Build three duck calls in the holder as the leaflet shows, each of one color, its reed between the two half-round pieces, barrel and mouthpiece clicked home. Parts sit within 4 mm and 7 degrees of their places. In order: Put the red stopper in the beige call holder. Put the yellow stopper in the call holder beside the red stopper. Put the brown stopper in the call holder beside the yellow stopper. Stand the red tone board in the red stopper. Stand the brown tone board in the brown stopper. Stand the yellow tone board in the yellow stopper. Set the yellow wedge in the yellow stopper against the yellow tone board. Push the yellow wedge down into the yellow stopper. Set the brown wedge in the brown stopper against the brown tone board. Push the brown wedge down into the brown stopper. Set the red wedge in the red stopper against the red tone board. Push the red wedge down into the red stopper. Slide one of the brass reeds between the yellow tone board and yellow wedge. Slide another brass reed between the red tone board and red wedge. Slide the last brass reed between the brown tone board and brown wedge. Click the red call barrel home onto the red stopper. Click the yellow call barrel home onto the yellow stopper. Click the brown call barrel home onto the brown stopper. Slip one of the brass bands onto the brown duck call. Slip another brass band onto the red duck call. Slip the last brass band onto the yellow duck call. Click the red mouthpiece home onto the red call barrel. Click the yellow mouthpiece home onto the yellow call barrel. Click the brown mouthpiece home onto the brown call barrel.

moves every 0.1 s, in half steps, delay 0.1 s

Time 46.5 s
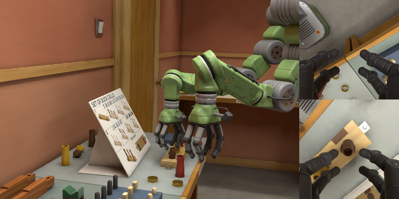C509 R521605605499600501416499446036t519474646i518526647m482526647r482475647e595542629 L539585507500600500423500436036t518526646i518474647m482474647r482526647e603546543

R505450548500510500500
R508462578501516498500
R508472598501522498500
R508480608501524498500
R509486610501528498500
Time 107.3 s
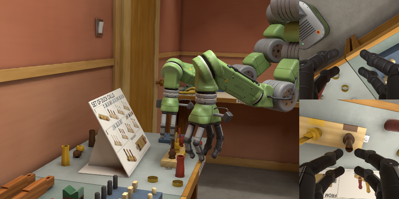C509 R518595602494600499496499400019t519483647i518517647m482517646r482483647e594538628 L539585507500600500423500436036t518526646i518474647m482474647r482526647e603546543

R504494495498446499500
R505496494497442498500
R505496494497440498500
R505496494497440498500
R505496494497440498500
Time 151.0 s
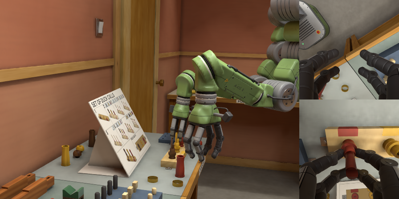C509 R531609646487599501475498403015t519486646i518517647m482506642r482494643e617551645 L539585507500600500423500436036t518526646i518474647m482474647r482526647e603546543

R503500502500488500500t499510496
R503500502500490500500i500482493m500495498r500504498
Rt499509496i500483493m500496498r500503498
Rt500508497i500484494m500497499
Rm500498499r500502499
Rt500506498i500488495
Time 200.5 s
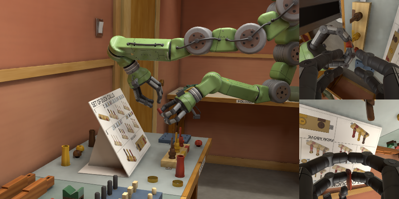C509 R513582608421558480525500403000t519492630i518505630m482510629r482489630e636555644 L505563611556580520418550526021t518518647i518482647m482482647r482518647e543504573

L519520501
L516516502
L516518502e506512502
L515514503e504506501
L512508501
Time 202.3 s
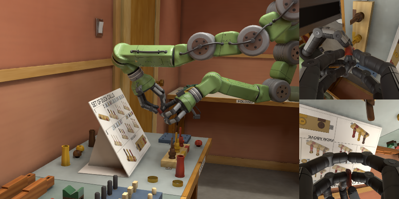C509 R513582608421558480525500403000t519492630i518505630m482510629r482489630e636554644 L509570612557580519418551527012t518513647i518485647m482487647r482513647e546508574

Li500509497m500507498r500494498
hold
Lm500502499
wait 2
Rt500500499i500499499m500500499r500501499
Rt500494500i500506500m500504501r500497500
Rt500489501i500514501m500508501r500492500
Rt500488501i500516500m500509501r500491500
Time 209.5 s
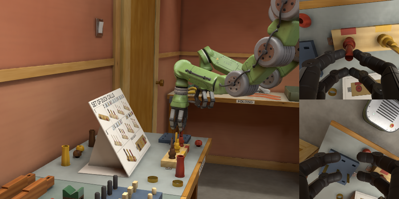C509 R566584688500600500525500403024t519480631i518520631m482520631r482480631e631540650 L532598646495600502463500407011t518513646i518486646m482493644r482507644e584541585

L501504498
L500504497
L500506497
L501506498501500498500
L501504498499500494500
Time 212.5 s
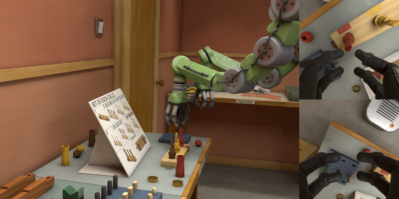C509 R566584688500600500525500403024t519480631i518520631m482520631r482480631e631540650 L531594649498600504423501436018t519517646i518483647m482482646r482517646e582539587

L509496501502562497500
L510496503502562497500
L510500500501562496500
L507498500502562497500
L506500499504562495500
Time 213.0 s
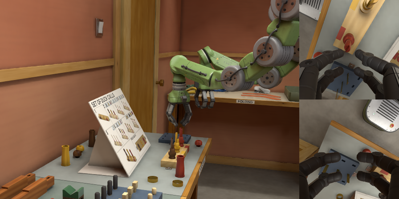C509 R566584688500600500525500403024t519480631i518520631m482520631r482480631e631540650 L534593650504600505401505488018t519517646i518483647m482482646r482517646e581537588

L506500499504562495500
L506498499504556495500
L504498498502544497500
L504498498501528498500
L502500497501514498500
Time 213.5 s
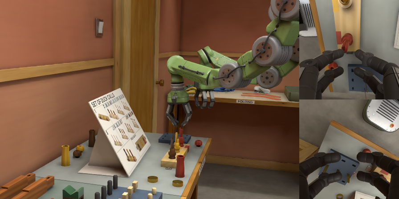C509 R566584688500600500525500403024t519480631i518520631m482520631r482480631e631540650 L535594650510599504407508535018t519517646i518483647m482482646r482517646e579534589

L501498498
hold
hold
L502504497
L504508498
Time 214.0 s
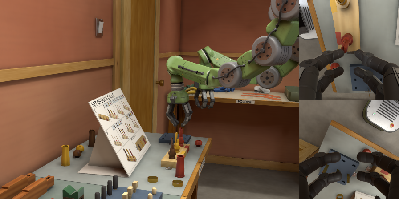C509 R566584688500600500525500403024t519480631i518520631m482520631r482480631e631540650 L535594650511599504408509539018t519517646i518483647m482482646r482517646e579534589

L504508498
L501508498
L500508497
L501506496
L502508494
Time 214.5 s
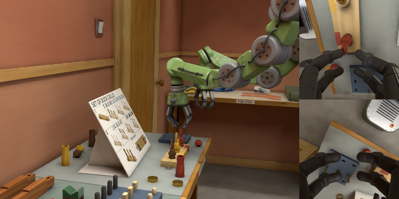C509 R566584688500600500525500403024t519480631i518520631m482520631r482480631e631540650 L535596650511599504408509538019t519517646i518482647m482482646r482517646e579534589

L502512494
L502514494
L501510496
L500504497i500501500
hold
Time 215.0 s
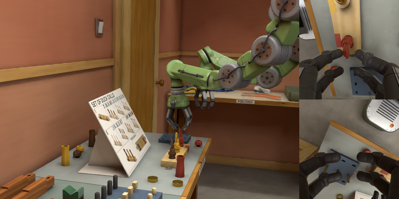C509 R566584688500600500525500403024t519480631i518520631m482520631r482480631e631540650 L535598650511599504408509538020t519517646i518481647m482482646r482517646e579535589

hold
Li500503499
hold
L502492497
L505484496i500503499
L505474496i500503499
L502470497499500502500i500501500
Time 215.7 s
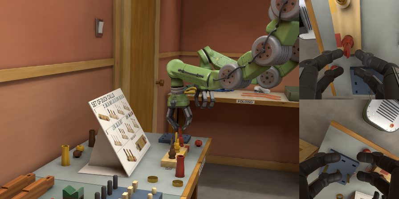C509 R566584688500600500525500403024t519480631i518520631m482520631r482480631e631540650 L535597650511599504408509538019t519517646i518483646m482482646r482517646e579535589

L502478497i500499500
L502490497500500500500
hold
hold
L494502501
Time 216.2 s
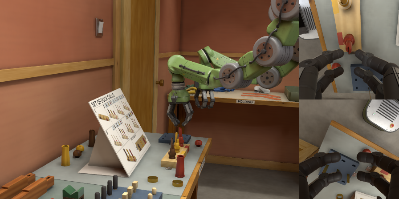C509 R566584688500600500525500403024t519480631i518520631m482520631r482480631e631540650 L535593649511599504408508538019t519517646i518483646m482482646r482517646e579535589

L490506503
L490508503
L493508500
L497506498
L501506496
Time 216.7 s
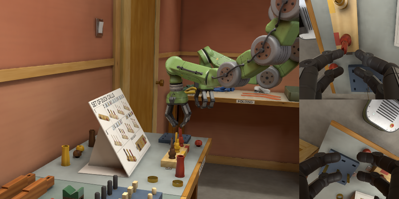C509 R566584688500600500525500403024t519480631i518520631m482520631r482480631e631540650 L533595650511599504408509538019t519517646i518482646m482482646r482517646e578533590

L502504497
L502502497
hold
Li500500501
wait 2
L502504497
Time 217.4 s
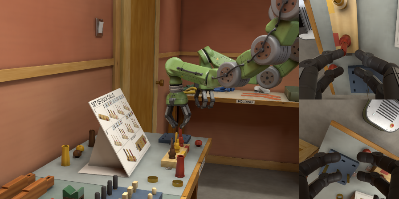C509 R566584688500600500525500403024t519480631i518520631m482520631r482480631e631540650 L533595650511599504408509538019t519517646i518483646m482482646r482517646e578534590

L502508497
L502512497
L504512495
L504512495
L504514495i500498502
L502514497
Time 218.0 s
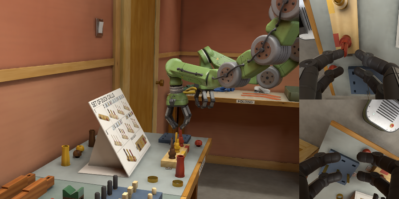C509 R566584687500600500525500403024t519480631i518520631m482520631r482480631e631540650 L534597650511599504408509538018t519517646i518483646m482482646r482517646e578534590

L502514497
hold
L504508495
hold
hold
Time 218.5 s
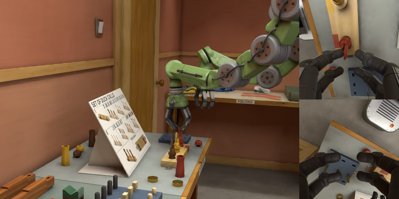C509 R566584687500600500525500403024t519480631i518520631m482520631r482480631e631540650 L534598650511599504408509538019t519517646i518483647m482482646r482517646e578534590

L502510497
L504514498
L504518498
L504518498i500498501
L504518495
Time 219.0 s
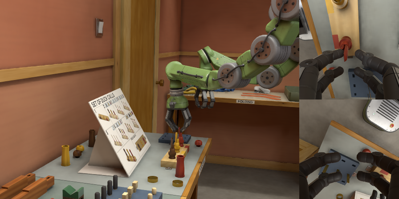C509 R566584687500600500525500403024t519480631i518520631m482520631r482480631e631540650 L534600650511599504408509538018t519517646i518483647m482482646r482517646e578535590

L505520494
L506522492i500497502
L508522493i500496503
L508520493i500495504
Li500494504
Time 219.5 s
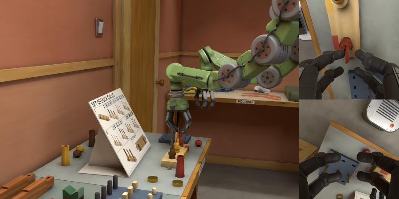C509 R566583687500600500525500403024t519480631i518520631m482520631r482480631e630540650 L534602650511599504408508538016t519517646i518485644m482482646r482517646e578535590

L505520494i500493505
Li500492505
Li500491506
hold
Li500490506
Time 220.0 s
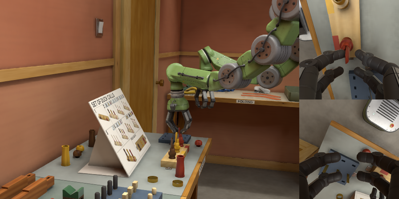C509 R566584687500600500525500403024t519480631i518520631m482520631r482480631e630540650 L535602650510599503408508538016t519517646i518485644m482482646r482517646e578535590

L508520493i500490506
hold
L509522491
L510520493i500490505
L509516494
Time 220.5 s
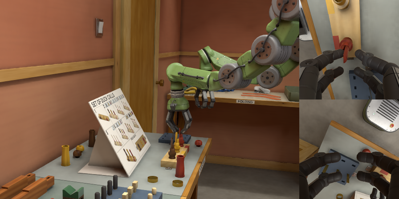C509 R566584687500600500525500403024t519480631i518520631m482520631r482480631e630540650 L535601649510599503408508538017t519517646i518484646m482482646r482517646e579535589

L505510496i500489505
L502504497i500488505
L502500497
L504502498
Li500494501
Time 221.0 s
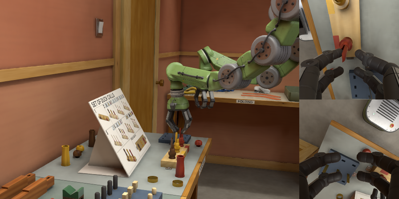C509 R566584688500600500525500403024t519480631i518520631m482520631r482480631e630540650 L535601649511599503408509538021t519517646i518480649m482482646r482517646e579535589

Li500505497
L502496497i500508496
Li500507496
Li500504498
hold
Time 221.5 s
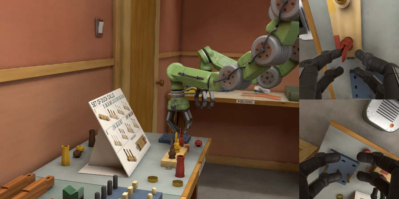C509 R566584688500600500525500403024t519480631i518520631m482520631r482480631e631540650 L535601649511599504408509538021t519517646i518481647m482482646r482517646e579536589

hold
hold
Rt500497503i500503503m500503503r500497503
Rt500485512i500515512m500515512r500485512
Rt500467517i500535517m500535517r500466517
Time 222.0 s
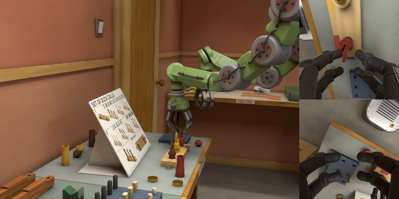C509 R566584688500600500525500403027t519478633i518521632m482522633r482478633e631540650 L535601649511599504408509538019t519517646i518482647m482482646r482517646e579536589

Rt500456513i500545513m500544513r500456513
Rt499463504i500538504m500538504r500462504
Rt499477498i500523498m500523498r500477498
Ri500510498m500510498
Rt500497499
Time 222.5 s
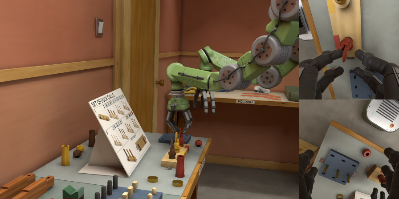C509 R566584688500600500525500403126t518428647i518572647m482572647r482428647e631540650 L535601649511599504408509538019t519517646i518482647m482482646r482517646e579536589

Ri500501500
Rt500501500i500499500m500499500r500501500
R486500502500492500500t500511500i500493500m500493500r500507500 L502492497
R462504507500478500500t500513500i500488500m500488500r500512500 L505480496
R440512511502458501500t500511500i500488500m500488500r500512500 L505466496
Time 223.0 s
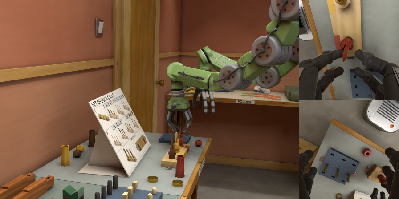C509 R564584688500600499529499404121t518432647i518570647m482570647r482431647e630540650 L535600649511599504408508538019t519517646i518482647m482482646r482517646e579536589

R425522515502440504500t500507500i500489500m500489500r500511500 L504456495
R421528519502428504500t500505500i500488500m500489500r500511500 L499454482499498502500
R423530523500424503500t500505500i500488500m500489500r500512500 L495460459499496502500
R432536529502424501500t500505500i500488500m500489500r500511500 L492470432499494502500
R437544536502426501500t500506500i500488500m500489500r500512500 L487476409498490503500
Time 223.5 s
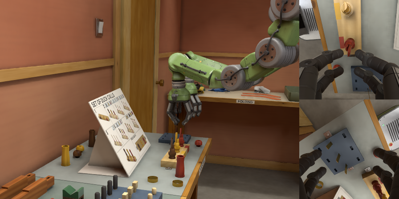C509 R544591694500600499577499436091t518444647i518551647m482552647r482449647e614539658 L535590644509599504407507536019t519517646i518482647m482482646r482517646e581536586

R453548530502438501500t500508500i500488500m500488500r500512500 L484480397496488505500
R473546520502454501500t500508500i500488500m500488500r500512500 L483480394495488506500
R490534510502474504500t500509500i500488500m500488500r500512500 L483478394495488506500
R498514503502490504500t500509500i500488500m500488500r500512500 L483478394494486505500
Rt500509500i500488500m500488500r500512500 L481476394495486504500
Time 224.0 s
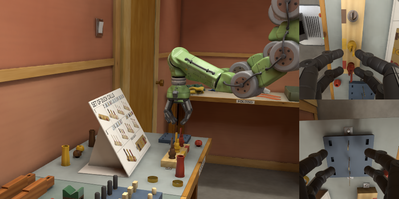C509 R535602700500600499596500473061t518456647i518534647m482535647r482466647e604537664 L530584618504600503404503526019t519517646i518482647m482482646r482517646e587540571

Rt500511500i500488500m500488500r500512500 L479474396495486504500
Rt500512500i500488500m500487500r500513500 L478476395496486502500
Rt500512500i500494500m500494500r500506500 L479480393496488502500
Rt500513500i500495500m500494500r500505500 L481486394496488502500e512480467
Rt500512500 L483492398497490500500e511480471
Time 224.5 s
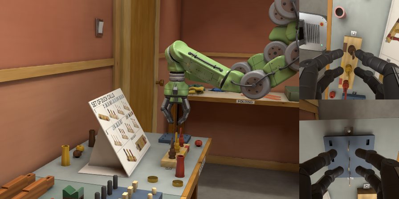C509 R535602700500600500596500473029t518473647i518519647m482519647r482482647e604537663 L525578591500600501401500514019t519517646i518482647m482482646r482517646e591539560

Rt500503499i500492498m500492498r500508498 L487500413497492500500
Rt500502500i500499500m500498500r500501500 L490504436
Rt500502499i500498499m500498499r500502499 L494506464
R503500500t500507498i500495498m500495498r500505498
Rt500502500i500502500m500501500r500499500
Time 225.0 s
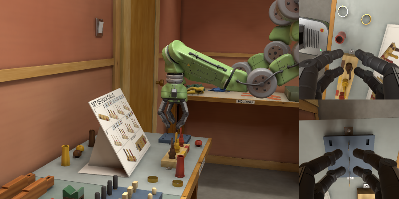C509 R535602699500600500596500473016t518482646i518514646m482514646r482486646e604537663 L522578574500600500400500510019t519517646i518482647m482482646r482517646e593537555

Rt500501500i500499500m500498500r500502500 L503498500
Rt500499501i500504501m500504501r500496501
R501508498m500503501r500497501
R500522500
R500530500i500501501
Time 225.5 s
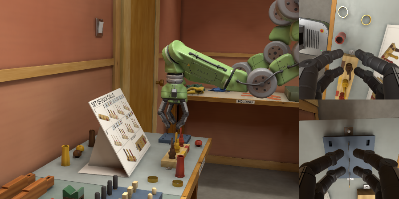C509 R535604700500600500596500473015t518484646i518515646m482515646r482485646e604537663 L522578574500600499400500510019t519517646i518482647m482482646r482517646e593537555

R500526500
R503518500
hold
hold
R501498498
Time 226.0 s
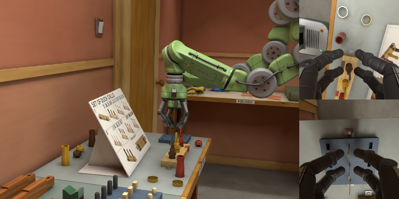C509 R535609700500600500596500473016t518484646i518516647m482516647r482484647e604538664 L522578574500600499400500510019t519517646i518482647m482482646r482517646e593537555

hold
Rt500503500i500496500m500497500r500503500
R501498498t500504500i500494500m500495500r500505500
Rt500504500m500495500
Rt500504501i500494500m500495500r500505500
Rt500504501i500494500m500495500r500505500
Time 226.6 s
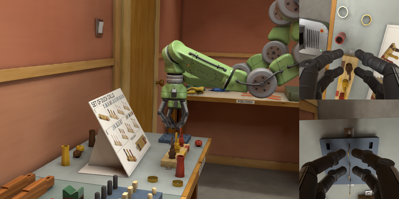C509 R535609700500600500596500473008t518488646i518511647m482512647r482488647e604539664 L522578574500600499400500510019t519517646i518482647m482482646r482517646e593537555

Rt500505500i500494500m500495500r500505500
R503496500t500506500m500495500r500505500
R503484500t500504498i500495497m500496498r500504498
R501468498i500494497m500495498r500504498
R503456492t500505497i500491496m500494497r500506497
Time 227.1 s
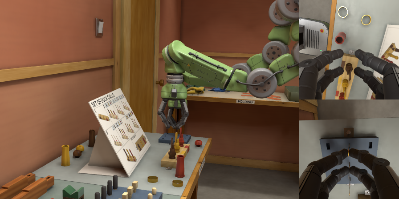C509 R535608700500600500596500473000t518493647i518507648m482507647r482493647e604538664 L522578574500600499400500510019t519517646i518482647m482482646r482517646e593537555

R506450482t500505498i500492497m500494498
R510450455i500493498
R517454429
R521464407498498499500
R523476398
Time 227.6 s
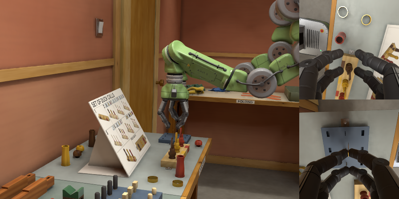C509 R537596691499600500596501473000t518493647i518506647m482506647r482494646e608538659 L522578574500600499400500510019t519517646i518482647m482482646r482517646e593537555

R523484393497500500500
R525486392499502502500
R522482392499502504500
R521480394499500504500
R519474395501500506500
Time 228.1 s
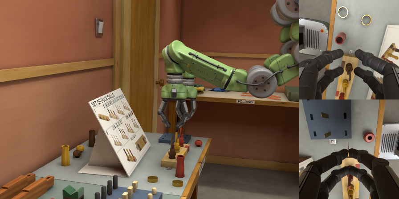C509 R543590664497600500596503473000t518493647i518505647m482506647r482494646e619540649 L522578574500600499400500510019t519517646i518482647m482482646r482517646e593537555

R515470395501502506500
R509466395502502507500
R501466397501502506500
R488470402501500506500
R471480407501500506500
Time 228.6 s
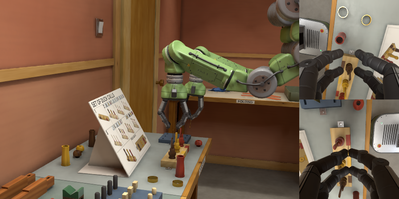C509 R546583639492600503596509472000t518493647i518505647m482506647r482494646e625540643 L522578574500600499400500510019t519517646i518482647m482482646r482517646e593537555

R453500421
R443518439500502503500
R451530462
R469530482
R486518495
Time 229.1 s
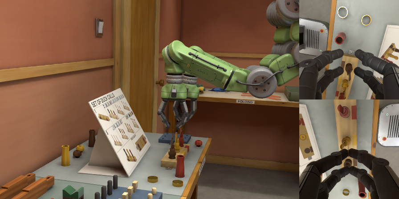C509 R534584618489599505595512471000t518493647i518505647m482506647r482494646e613540637 L521578574500600499400500510019t519517646i518482647m482482646r482517646e593537555

R499506502
hold
hold
Ri500492497
hold
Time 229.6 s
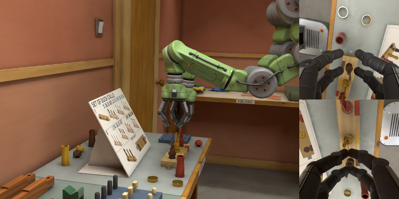C509 R532586617488599504595512471000t518493647i518505647m482506647r482494646e612540636 L522578574500600499400500510019t519517646i518482647m482482646r482517646e593537555

R499500502
hold
hold
hold
R500502503
R496506505497502500500
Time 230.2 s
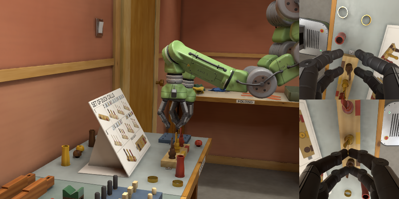C509 R532586617488599504595512471000t518492647i518505647m482506647r482494646e611540636 L522578574500600499400500510019t519517646i518482647m482482646r482517646e593537555

R494508505
R492508504
R495510504500500497500
R499510502498500496500
R499510502498500493500
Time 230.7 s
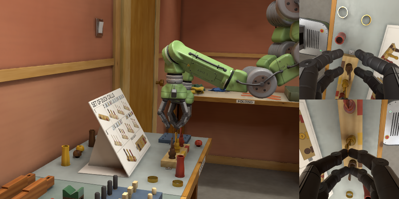C509 R530589618489599503595511470000t518492647i518505647m482506647r482494646e610541637 L521578574500600499400500510019t519517646i518482647m482482646r482517646e593537555

R502512501498500493500
R499512502498500493500
R500512503496500492500
R499510502498500493500
R500510500498500496500
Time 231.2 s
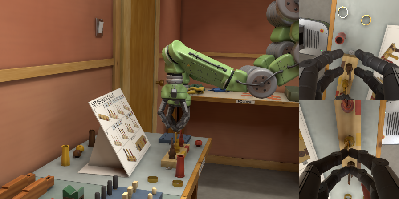C509 R529592619496600500595504470000t518492647i518505647m482506647r482494646e606540636 L522578574500600499400500510019t519517646i518482647m482482646r482517646e593537555

R502510501500500497500
R502508501
R503504500
hold
hold
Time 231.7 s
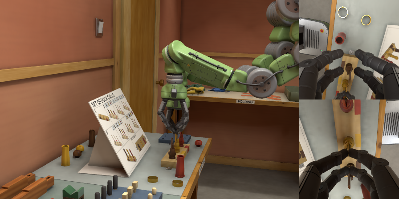C509 R529595619498600500595501470000t518492647i518505647m482506647r482494646e605540636 L522578574500600499400500510019t519517646i518482647m482482646r482517646e593537555

hold
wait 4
Rt500502499i500496498m500497499r500503499
Rt500501500i500499500m500499500r500501500
Rt500499500i500501500m500501500r500499500
Rt500498500i500502500m500502500r500498500
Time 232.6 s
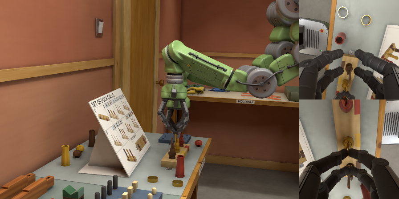C509 R529595619498600500595502470000t518492647i518505647m482506647r482493647e605540636 L522578574500600499400500510019t519517646i518482647m482482646r482517646e593537555

Rt500497500i500502500m500503500r500498500
Rt500497500i500503500m500503500r500497500
Rt500493500i500510500m500508500r500492500
Rt500495500i500509499r500493500
Rt500497499
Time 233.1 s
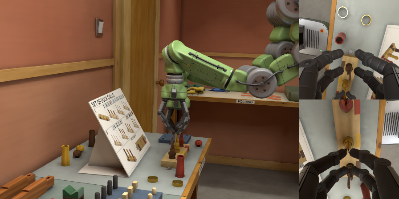C509 R529595619498600500595502470007t518487647i518510648m482511647r482489647e605540636 L522578574500600499400500510019t519517646i518482647m482482646r482517646e593537555

Ri500503499
Ri500501500
hold
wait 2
R503494500
R503490500
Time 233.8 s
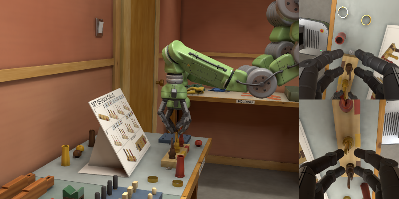C509 R529595619498600500595502470016t518484646i518517647m482516647r482484647e605540636 L522578574500600499400500510019t519517646i518482647m482482646r482517646e593537555

R502482504
R503472512
R504470532
R505476561498500499500
R505488588497498498500
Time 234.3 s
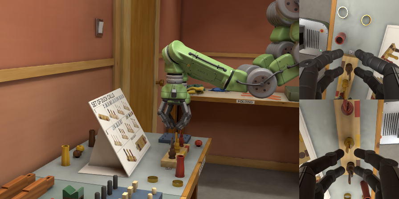C509 R529589621498600500595502470016t518484646i518517647m482516647r482484647e605538637 L522578574500600499400500510019t519517646i518482647m482482646r482517646e593537555

R503494601498498496500
R499500606498498496500
R495504608
R494510607500498500500
R497518606
